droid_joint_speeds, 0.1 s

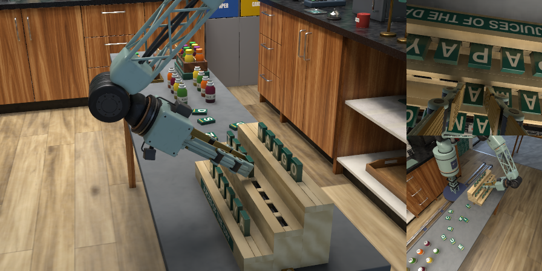R joints 9 71 65 -8 99 -7, 722 -158 125, -83 0 -55, 0 -100 0, 40. Torso joints 226. Camera 1034 858 642, -20 -90 -39, -97 23 -2

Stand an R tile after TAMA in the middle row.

[-0.01, 0.04, -0.27, -0.04, 0.19, 0.04, 0.77, 0.000]
